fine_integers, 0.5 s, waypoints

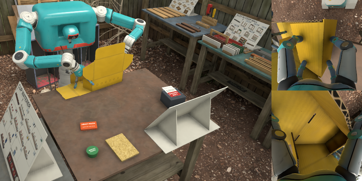R 476 -23 819, -4 64 -77, -2 77 64, 126, tips 0 -105 99, 105 0 99, 0 104 100, -105 0 99. L 455 190 842, 7 -55 -83, -76 51 -39, 92, tips 0 52 124, 54 0 123, 0 -53 124, -52 0 124. Base. Camera 1822 -605 1706, -67 50 -55, 54 84 9
47629,-2347,81921,428,-29274,-10591,12610,0,-10507,9874,10491,0,9904,0,10406,10020,-10490,0,9905,45479,18959,84189,12238,-25683,8083,9228,0,5242,12358,5395,0,12327,0,-5326,12361,-5219,0,12372,0,0,0

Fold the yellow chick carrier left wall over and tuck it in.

47633,-2221,81110,588,-29237,-10697,12610,0,-10889,9296,10891,0,9004,0,10548,9834,-10691,0,9304,45623,18712,81730,13245,-27634,3090,4167,0,3293,12133,3264,0,12191,0,-3175,12191,-2723,0,12108,-1,3,-4
